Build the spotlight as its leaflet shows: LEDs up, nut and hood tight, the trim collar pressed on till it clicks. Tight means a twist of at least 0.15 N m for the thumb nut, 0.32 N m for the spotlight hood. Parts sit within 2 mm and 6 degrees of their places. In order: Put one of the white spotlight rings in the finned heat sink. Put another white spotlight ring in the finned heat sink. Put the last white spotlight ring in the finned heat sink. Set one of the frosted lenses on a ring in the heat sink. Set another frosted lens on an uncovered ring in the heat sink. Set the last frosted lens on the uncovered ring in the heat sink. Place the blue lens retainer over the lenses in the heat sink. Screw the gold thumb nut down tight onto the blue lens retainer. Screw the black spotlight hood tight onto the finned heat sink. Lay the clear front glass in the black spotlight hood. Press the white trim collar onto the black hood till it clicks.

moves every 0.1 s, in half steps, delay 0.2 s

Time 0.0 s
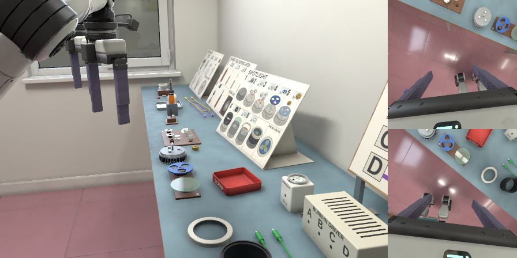C518 R450551438500600500563500422128e448497364 L409553527500600500563500422128e335498521

hold
B504500505
B514500516
B527501532
R503502506 L501504504 B539502546
B548502557
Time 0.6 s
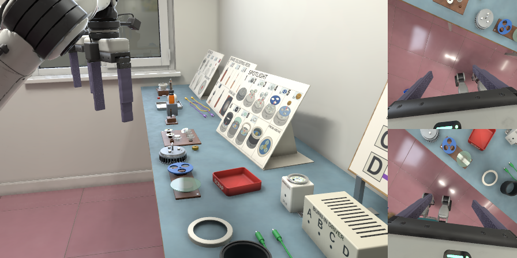C518 R454551451500600500568500427128e455497373 L407553536500600500568500427128e334498525

B554503564
L499500501 B556504568
B555504567
B550503561
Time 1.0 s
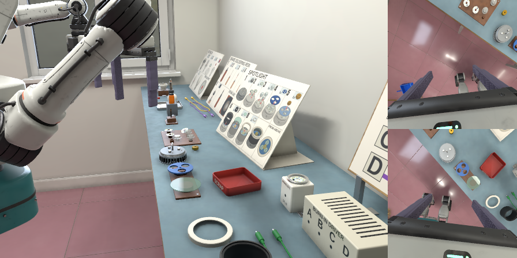C518 R460551484500600500580500439128e477497412 L399553560500600500580500440128e328498537

R499500499 B543502552
B533501540
B521501526
L502498496 B508500510
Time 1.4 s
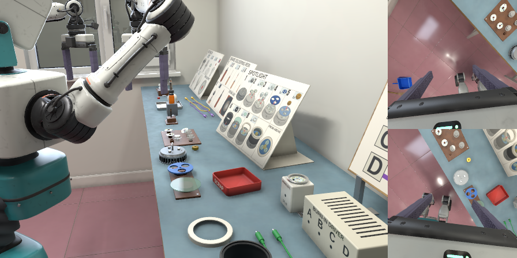C518 R461551516500600499588500453128e489497447 L388553581500600500588500453128e322498546

R500498494 L503498497 B501500495
L503498497 B501500482
B504500470
L501502501 B507500459
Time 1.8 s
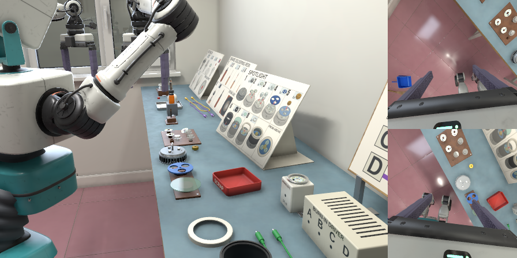C518 R462551517500600500588500453128e490497449 L390553582500600500588500453128e324499549

R503500500 L503500500 B509499450
B510499442
R501500499 B511499434
L501500499 B511500429
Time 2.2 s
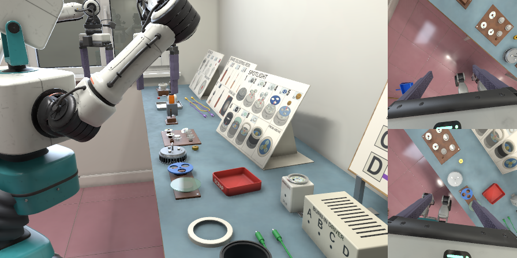C518 R474551506500600500580500440128e490497434 L412553582500600500580500440128e342499558

B511500426
B512499425
R501500499 B512499426
B511499428
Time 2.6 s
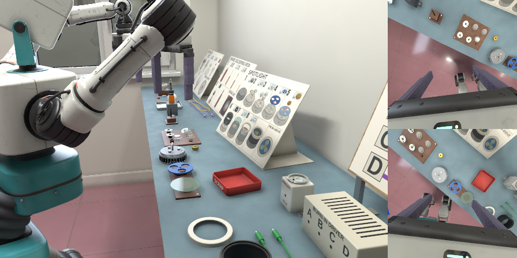C518 R486551487500600500565500424128e487497413 L444553574500600500565500424128e370498567

B510499433
B509499440
R499500501 B508500448
L499500501 B507500457
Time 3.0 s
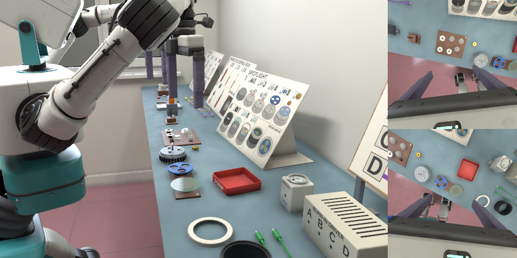C518 R494551466500600500547500412128e479497394 L471553561500600500547500412128e397498569

B505500468
B503500480
R499500501 L499498501 B501500491
R500500503 L497500503
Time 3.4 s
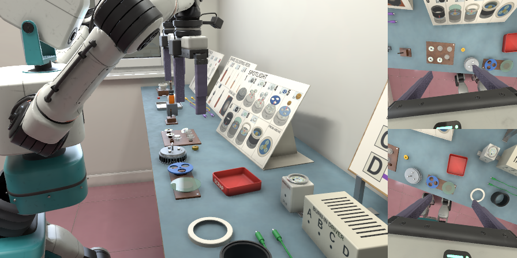C518 R496551456500600500538500407128e474497385 L483553552500600500538500407128e411498569

L499500501
hold
hold
R502506487500502500500 L498510504500494500460
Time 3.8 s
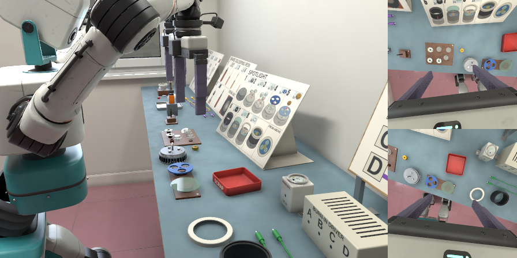C518 R496551456500600500538500407128e474497386 L483553553500600500538500407128e410499569

R506514472500504500500 L494526511500486500460
R514528445500508500500 L488550522500470500460
R520540420500512500500 L485572531500454500460
R524548403500516500500e484544419 L484588538500436500460
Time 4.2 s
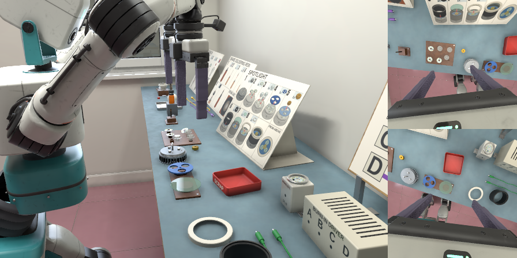C518 R498555449500600500534500406128e474500379 L481559555500600500549500413092e409500572

R522550399500518500500e478548419 L479598542500422500471e479546548
R518542414500514500500 L478600543500416500500e480556552
R516532435499510501500 L481600543500416500500e480558546
R511522454497508500500 L481594541500426500500e484552538
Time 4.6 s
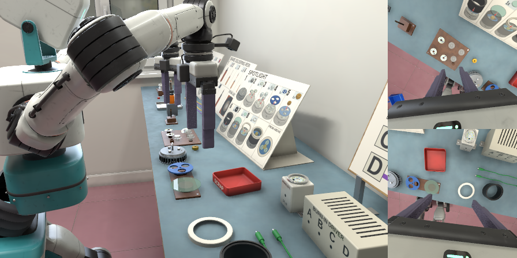C518 R503566427500600501522501403128e470511362 L476583565500600500591500459044e404509581

R506514469 L484584535500440500500e484552532
R503508483 L489562527500460500500
R503506489 L497542517500478500500
R503502494500502500500 L500524511
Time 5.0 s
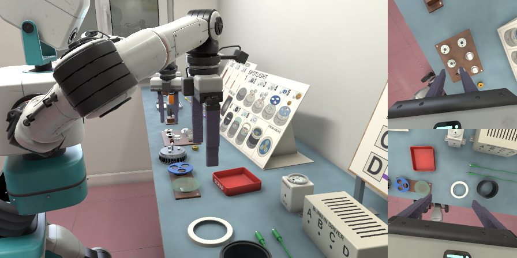C518 R505569421500600500520500402128e468516357 L473598572500600500600500496044e401520588

L501516507
R499500501 L501510504
hold
R500500500 L500500500
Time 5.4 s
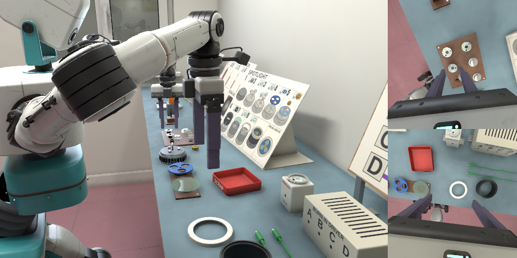C518 R505569420500600500519500402128e468517357 L474602573499600500600501500044e402522589

L500500500
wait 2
L500510500
L500522500
L500526500
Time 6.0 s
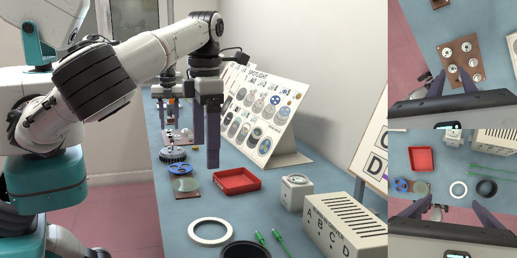C518 R505569420500600500519500402128e468517357 L474603573500600500600500500044e402522589

L500522500500498500500e503516506
L500518500e498516507
L500514500e500516506
L501510499
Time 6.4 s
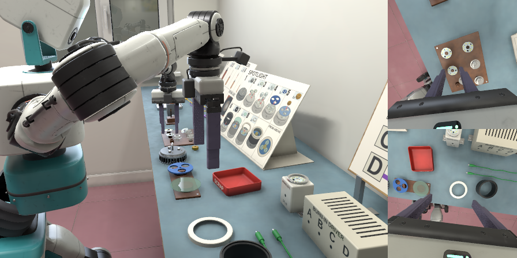C518 R505569421500600500519500402128e468516357 L474608573500600500600500501044e402525590

L500506500
L500502500
L500502500
L500502500500500500482
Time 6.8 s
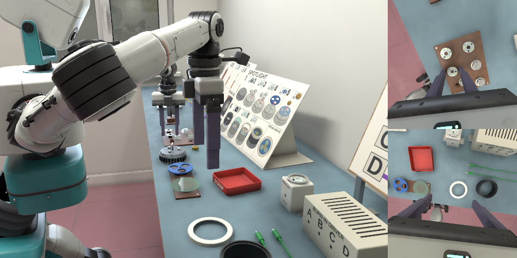C518 R505569420500600500519500402128e468517357 L474610573500600500600500501044e403526590

L500500500
hold
hold
hold
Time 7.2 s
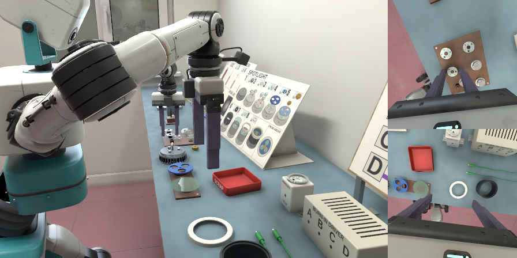C518 R505569420500600500519500402128e468517357 L474610573500600500600500501031e403527590

hold
L500500500500500500494
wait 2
L500488500500498500500
L501472499500488500500
L500454492500464500500
L502442482500438500500
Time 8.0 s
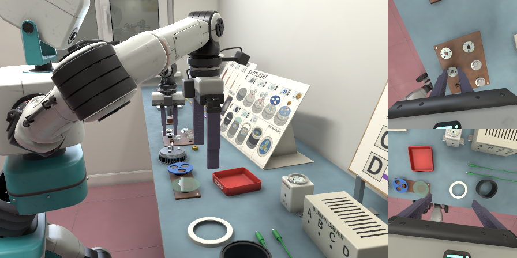C518 R505569421500600500519500402128e468517357 L474608573500600500600500503031e402525590

L502446468500424500500
L502458456500418500500e508464482
L501470449500412500500e512462478
L503480445500408500500e515468478
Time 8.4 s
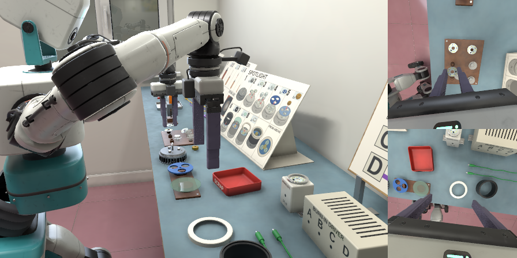C518 R505569420500600500519500402128e468517357 L474597568500600500587500549031e403519587

L504490444500408500500e518472478
L504494444499408499500e518472475
L503498445499408499500e518472472
L503498445499408499500e520486481
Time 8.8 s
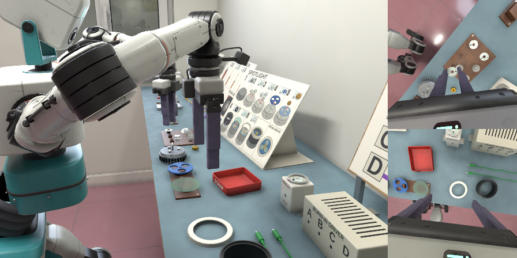C518 R505569420500600500519500402128e468517357 L475593554500600501527499596031e407512582

L504500446499406501500e523490481
L503502445499406501500
L504500444500408500500
L506498442500408500500
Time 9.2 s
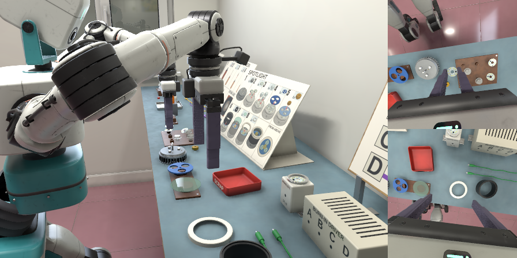C518 R505569421500600500519500402128e468517357 L476593542499600500457500590031e412508576

L504500441500406500500
L504500438499408499500e524482464
L503502434499412499500e524484461
L502506435500416500500
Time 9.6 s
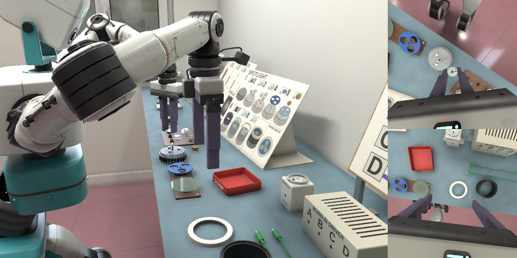C518 R505569420500600500519500402128e468516357 L477593529500600500409500540031e417502567

L503510448500434500500
L502514462500456500500
L500516480497478500500
L500514492499492499500
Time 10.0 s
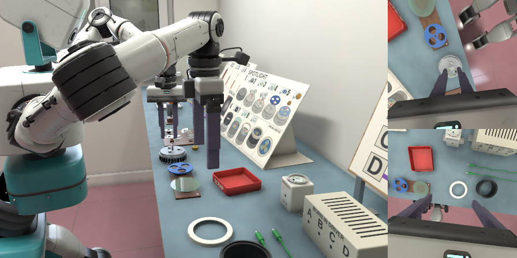C518 R505569420500600500519500402128e468517357 L477594518500600501400500495031e422498557

L502510496500498500500
L500506497
hold
L500502500
